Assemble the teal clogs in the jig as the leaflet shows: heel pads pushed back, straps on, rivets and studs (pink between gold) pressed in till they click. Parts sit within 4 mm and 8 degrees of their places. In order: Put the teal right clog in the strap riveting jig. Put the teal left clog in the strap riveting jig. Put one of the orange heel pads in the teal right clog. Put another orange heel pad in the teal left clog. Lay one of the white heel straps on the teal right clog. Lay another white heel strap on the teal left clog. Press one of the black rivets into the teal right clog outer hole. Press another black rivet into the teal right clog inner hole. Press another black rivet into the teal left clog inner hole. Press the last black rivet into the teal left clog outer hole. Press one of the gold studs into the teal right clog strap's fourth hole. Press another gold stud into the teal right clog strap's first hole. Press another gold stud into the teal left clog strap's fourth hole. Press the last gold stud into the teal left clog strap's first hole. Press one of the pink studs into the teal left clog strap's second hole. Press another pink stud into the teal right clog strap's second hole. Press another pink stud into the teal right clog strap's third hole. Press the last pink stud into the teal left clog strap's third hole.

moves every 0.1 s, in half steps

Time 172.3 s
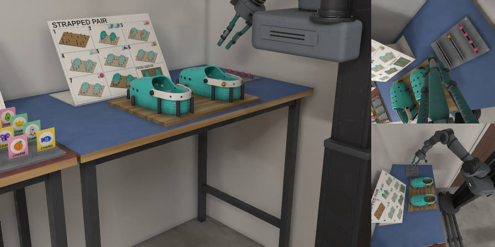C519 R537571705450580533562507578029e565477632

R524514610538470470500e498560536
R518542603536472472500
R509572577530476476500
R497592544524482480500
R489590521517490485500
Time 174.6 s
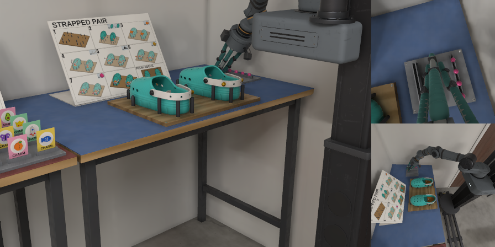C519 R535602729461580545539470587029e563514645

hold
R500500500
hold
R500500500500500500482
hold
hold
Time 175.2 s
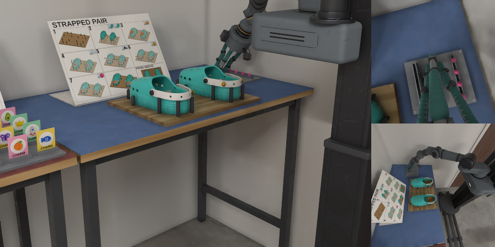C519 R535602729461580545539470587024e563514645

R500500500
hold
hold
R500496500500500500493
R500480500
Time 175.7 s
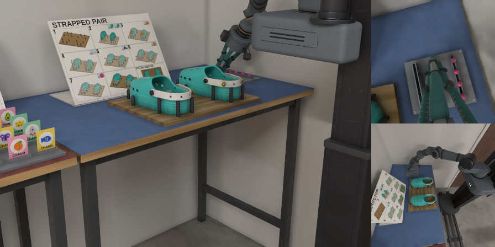C519 R535602729461580545539470587017e563514645

R500458500
R499428497504500495500
R498402495507502488500
R490392478510502480500
R483398458513502475500e438396431
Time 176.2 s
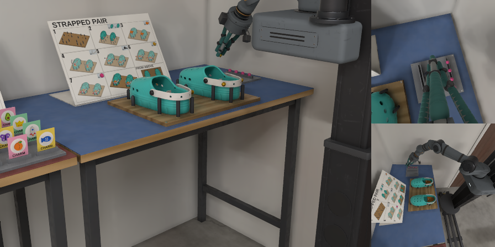C519 R535582728467580551537462585017e557494639

R470428427512502470500e425410410
R461460401512502466500e419418399
R461486395508500464500e424428417
R464498405506498466500
R463506407504496465500e435416479
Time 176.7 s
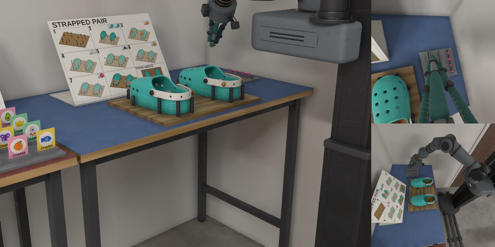C519 R525570705489580559524444579017e538474616

R461508395504492460500
R466508380500490452500
R463506376497486449500
R463508374494482448500
R461508380491478449500
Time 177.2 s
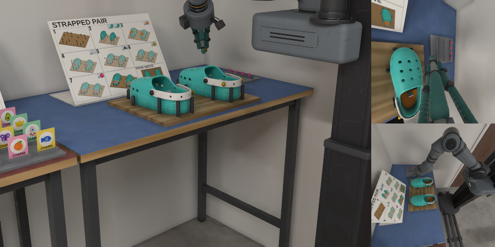C519 R514571675513578561490440579017e517462606

R461506380491474449500
R461506380489472448500
R459506379487468447500
R459506379485466448500
R461506380484462450500
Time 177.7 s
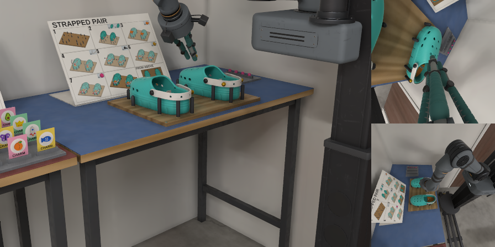C519 R503573643531573560444463574017e496463586

R461506380483460452500
R462504378484458454500
R463504381484458454500
R464504379486458455500
R464504379487458458500
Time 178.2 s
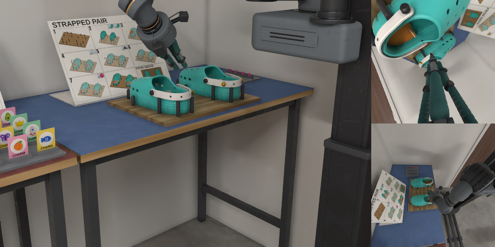C519 R493574611537567565412503548017e482468559

R465506381488460462500
R465514386489462465500
R470534401490464468500
R480562429492468473500
R490576461495478481500
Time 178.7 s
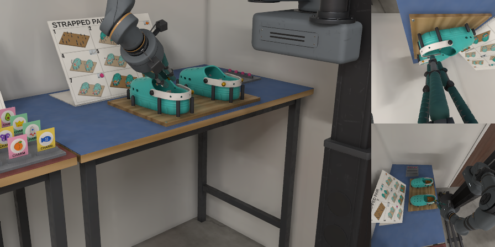C519 R485581583534561572407535514017e476480531

R495568485498488490500
R499548497497494497500
R500528500
R500514500
hold
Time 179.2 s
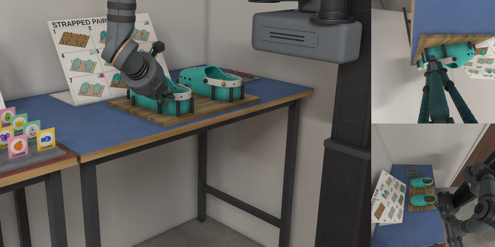C519 R484593581533560573409540508017e473491528

hold
R499500502
hold
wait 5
R502500501
hold
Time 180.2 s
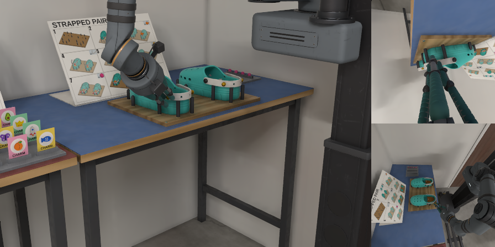C519 R484593581533560573409540508017e473492529

hold
hold
R499500502500498500500
R500502504
R503504508501498498500
R505504509501498498500
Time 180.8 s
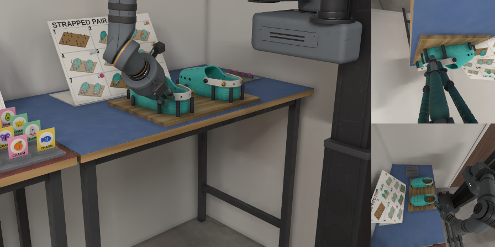C519 R484594582532560573409540507017e473492529

R503504508500496500500
R503502508
R503500508500500500500
R503500508
R502500510
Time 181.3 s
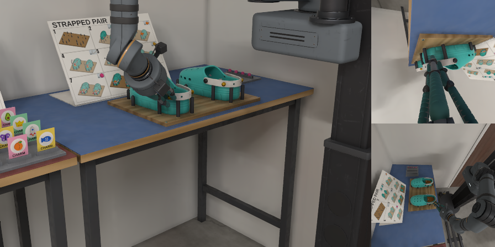C519 R485594585531560574409540506017e473492531

R504500510
R505500509
R505500509
R504500510
R505500513
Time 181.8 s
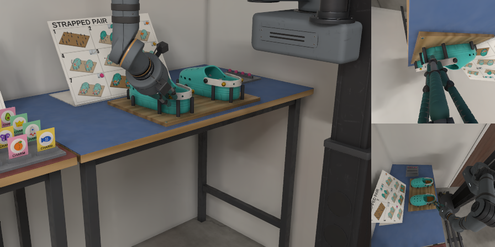C519 R486594586531560574409540505017e473492532

R506502516
R502500501
hold
hold
R501500503
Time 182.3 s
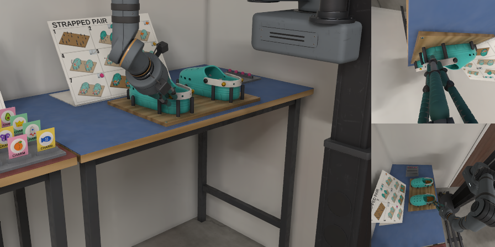C519 R486594586531560574409540505017e473492532

hold
hold
R501500498
R498502495
R498502495
hold
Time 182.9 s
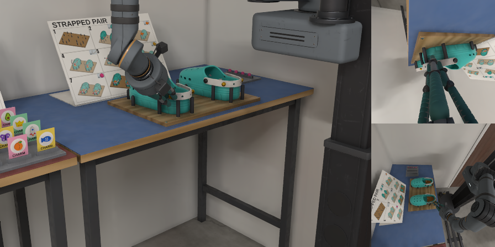C519 R486594586531560574409540506017e473492532

hold
R499500497498500499512
hold
hold
hold
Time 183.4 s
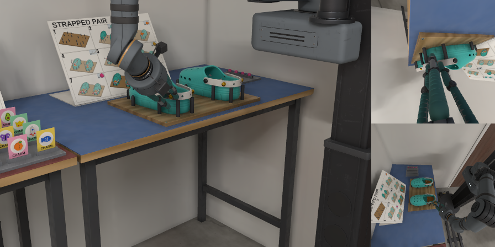C519 R486594586531560574409541506029e473492532

hold
R500500500
R498494495
R494482484
R492464482498500504500
R496444490494502508500
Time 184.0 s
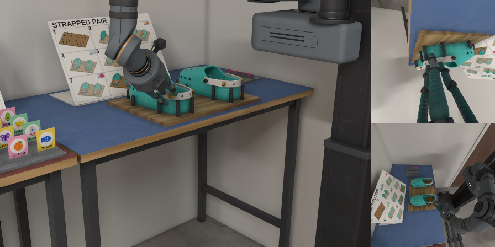C519 R485590583531561573408540505029e474488530

R504428510484506517500
R520420536472510530500
R540434564462516540500
R558464589454524544500
R564486596452528538500
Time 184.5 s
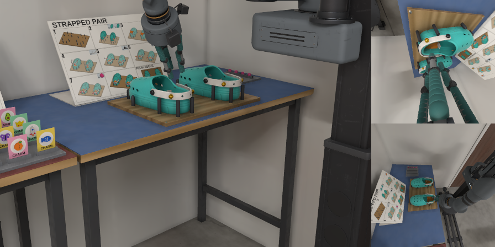C519 R492573595515585550401513508029e492452555

R555496581460526529500
R545498564467524521500
R540498555469522517500
R532498552475520513500
R528500548481516509500
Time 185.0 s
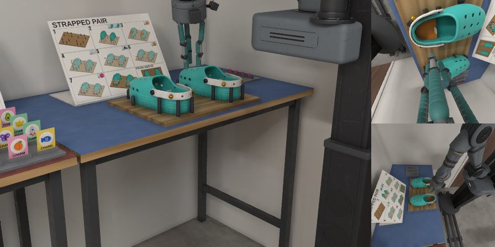C519 R504572613504598519404499528029e515443587

R522500540482516506500
R520500534483516504500
R521500533485514505500
R524500536482516506500
R538500559476526505500
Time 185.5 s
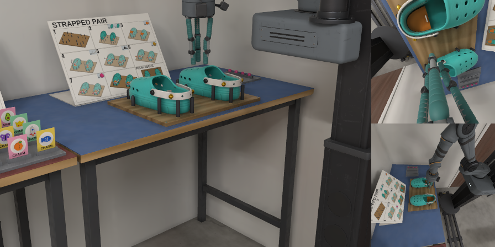C519 R510572623502600504409500542029e526444603

R555500588471540503500
R564500607473548497500
R568502608482550492500
R567502604493550491500
R567502604502550490500
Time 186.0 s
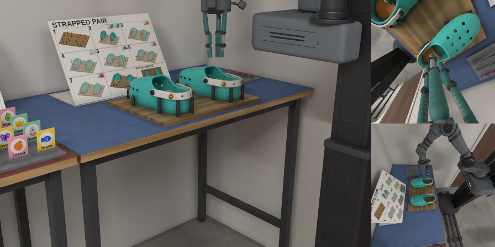C519 R527572650502599484435514575029e542455627

R571502605512550492500
R573502606522552494500
R570500603530550502500
R571498601535548510500
R570498598537544520500
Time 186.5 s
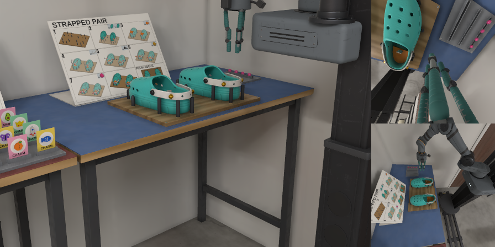C519 R546572678498600502477498597029e557458634

R569498596538542529500
R561498584533536531500
R551496565528526527500
R542498554524518525500
R539498551520516524500e553514509
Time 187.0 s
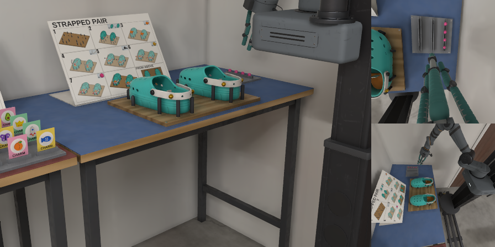C519 R561572698478592531510471595029e577458638

R534504544519516523500e539526510
R520514534515512521500e527536509
R512520529512508518500e512548503
R512522524510506517500e505560493
R511524520510506517500e504562484
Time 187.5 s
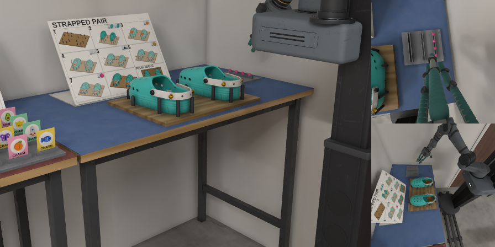C519 R567576708464582544526463589029e584469639

R513524521510508517500e507566483
R512530522511508520500e508578480
R504556521513510527500
R498582516515510532500
R492580508512508522500
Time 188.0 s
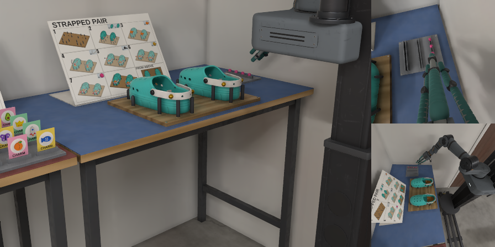C519 R569588713451568555541463583029e587497635

R491562505e491596479
R493538506e489556491
R497524503e490534492
R499510502
R498504499500500500500
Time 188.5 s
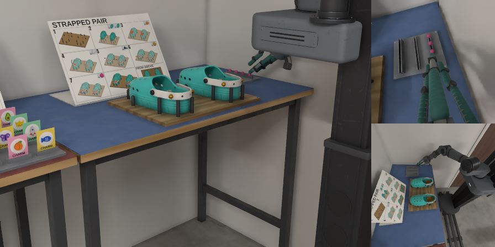C519 R568598714449564557544462581029e586512631

hold
hold
hold
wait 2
R494508508
R491516516
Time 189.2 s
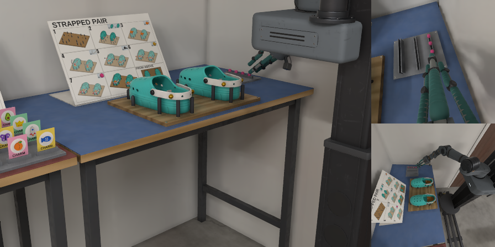C519 R567599715449564557544462581029e586513632

R490518518e492528503
R491514516e491528501
R491510511e491522501
R495508507e493516497
R496502505e493508495
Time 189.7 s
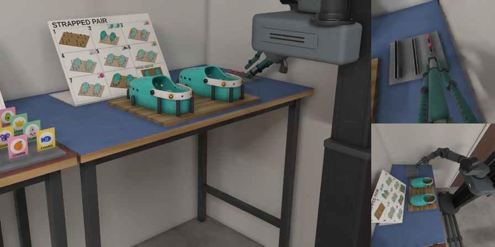C519 R565603718449564557544462582029e584519633

hold
hold
hold
R500500500501500498482
hold
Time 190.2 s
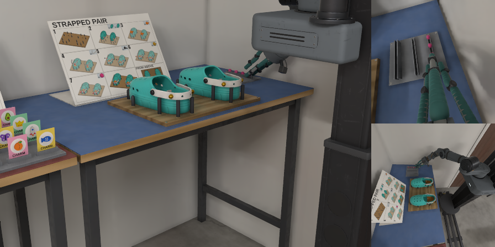C519 R565603718450564558544462581028e583520633

R500500500500500500500
Re498506495
hold
hold
R500496500500500500493
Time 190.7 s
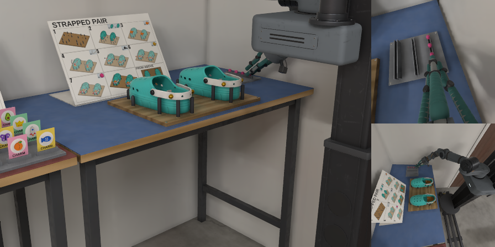C519 R565603718450565558544462581016e583521632

R500480500
R500458500499498497500e492470492
R497430501496488488500
R494408500493474475500
R488400488488458460500
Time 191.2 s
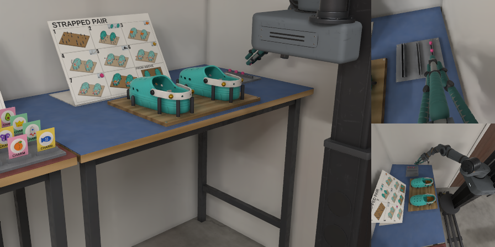C519 R565589718451570552533459585016e581508633

R478402474486446451500
R465426449487442447500
R457454426488438450500
R450480412489434452500e432428491
R451494408489432454500
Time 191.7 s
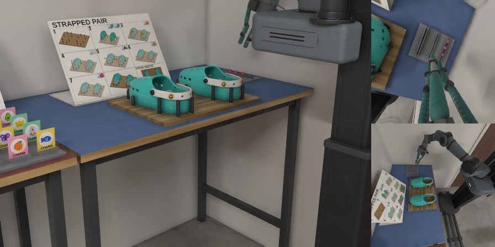C519 R556571704469592523467467589016e567481633

R451502408488430456500
R452504406488428460500
R451504404489426465500
R454502403488426471500
R456500408488430478500e444458474
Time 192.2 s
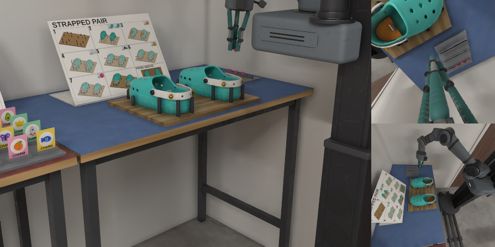C519 R543572679494600503413494548016e548470625

R461500412488434482500e457440489
R464502416488438486500e470430498
R465502418490444492500e483434504
R467500419493448497500e492446499
R471498423493454501500e501460492
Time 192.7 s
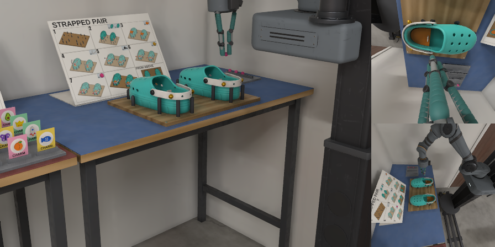C519 R533572657507600497400507495016e540454622

R472498428496458505500e505470487
R472500432497460507500e510476482
R470500427499460508500e509478473
R461500410504456512500e504474454
R462500408509458515500e499474445
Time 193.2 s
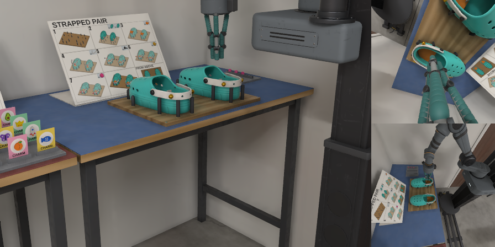C519 R524572636502600500410502456016e540446614

R470500431508472512500e498482458
R480500455508484508500e496490468
R483502467508486506500e493492471
R483502467508486506500e494496472
R481502462508486506500e502500468
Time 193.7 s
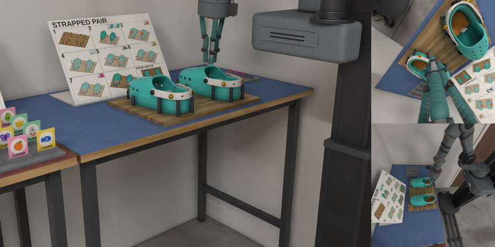C519 R518572623494599509421500439016e539443604

R485502463508488506500
R489504465509492504500
R488504467509494504500
R486502466510492502500
R483502467510492502500e505510463
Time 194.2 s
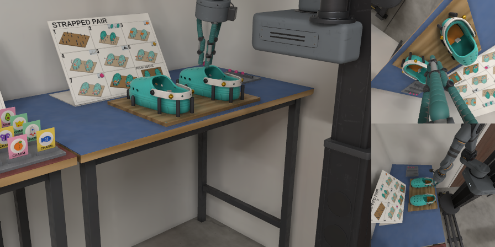C519 R514572614490598518426504433016e545446593

R484502470510492502500
R486502470510492502500
R484502461514492502500
R468502430529488499500e475522409
R452506402542488494500
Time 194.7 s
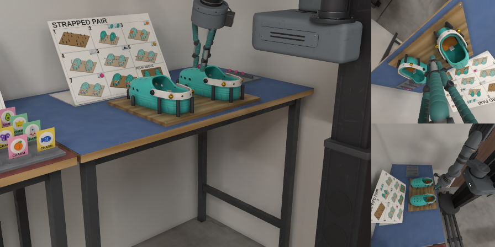C519 R509573602487594531432514428016e544450579

R441518391548490489500
R450538401547494485500
R468564430542498483500
R484578461531500483500
R494568484517500490500
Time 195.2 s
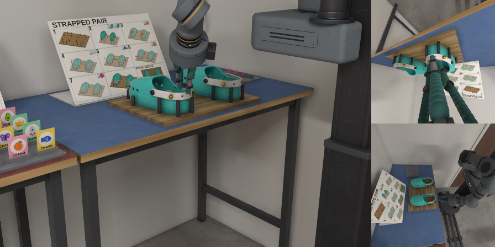C519 R498585580497576565440550438016e518474543

R499550497506500496500e482556482
R501530503
R502516501
hold
hold
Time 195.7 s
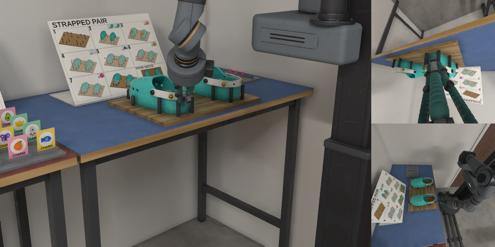C519 R498593580498574567440553440016e515483540

R500500500
hold
hold
hold
hold
R499500502
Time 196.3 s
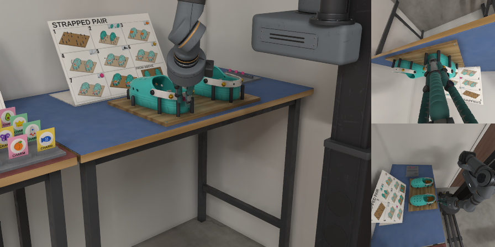C519 R498593580498574567441553440016e515483541

R500500504
R499500508
R501500509
R501498509500498500500
R499498508
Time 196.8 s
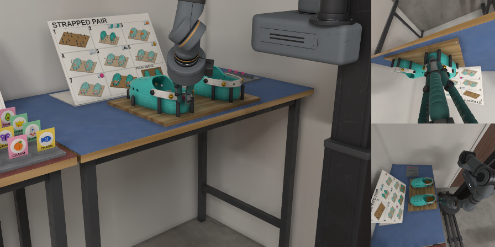C519 R498593582498574567441553439016e515482542

R499500508
R501500509501500498500
R501500509
R499500508
R498500510
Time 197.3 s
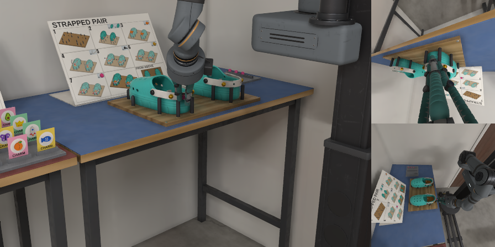C519 R498593584498574567442554439016e515482544

R496500509
R496500509500498500500
R496500509
R496498509
R495500513
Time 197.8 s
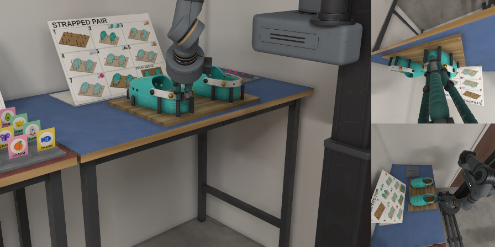C519 R497593586498574567442553438016e514482545

R500502500
hold
hold
hold
hold
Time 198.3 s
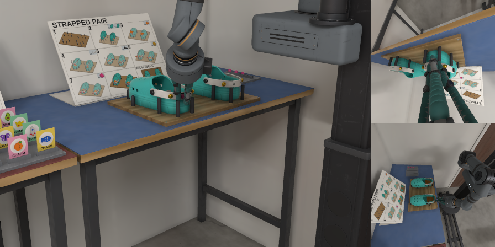C519 R497593586498574567442554439016e514482545

hold
R501500498
R502500496
hold
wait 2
R500500500500500500512
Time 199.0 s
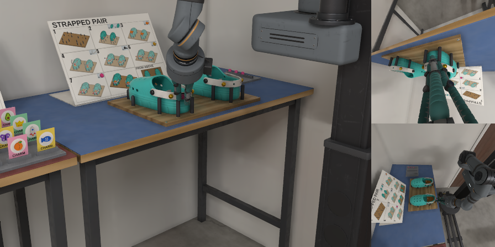C519 R497593585498574567442554439016e514482544

hold
hold
hold
hold
hold
R500492496
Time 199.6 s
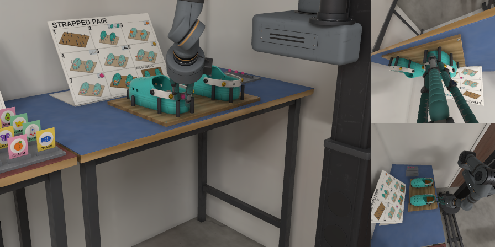C519 R497593585498574567442554439028e514482544

R501480487
R501462483499502502500
R500446489498504504500
R508432508495510511500
R520426536490518520500
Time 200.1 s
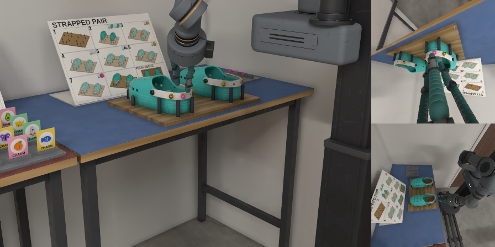C519 R498579584496576565436548440028e519471546

R535440567484528528500
R548470594482534534500
R551492606483538536500
R553500607481542535500e586478596
R553498607480548537500e590488591
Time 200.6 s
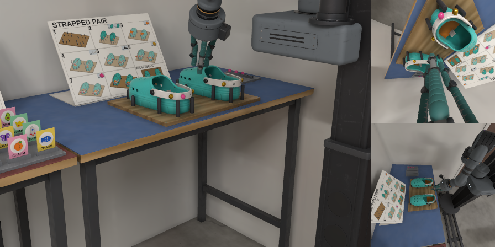C519 R511573610491585552408513463028e539457571

R554496609480552537500
R552496608480554537500
R552498610480556537500
R553498613482560538500
R555496612484562539500
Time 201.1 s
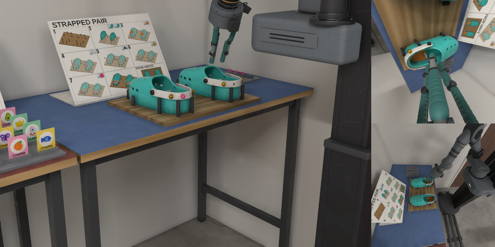C519 R526572640486589542404477516028e561456593

R555496612486562538500
R553496611488562538500
R553496613488562540500
R556496614489562541500
R556496614491560542500
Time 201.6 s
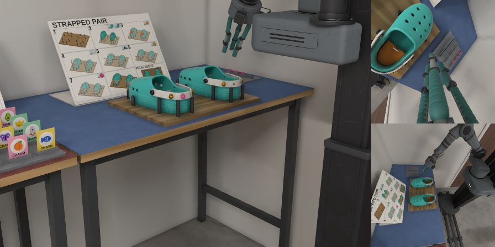C519 R541572671477588542443453567028e578460609

R559496613492558544500
R558496611493554547500
R560496611495550548500
R560498611495546548500
R560500611495542548500
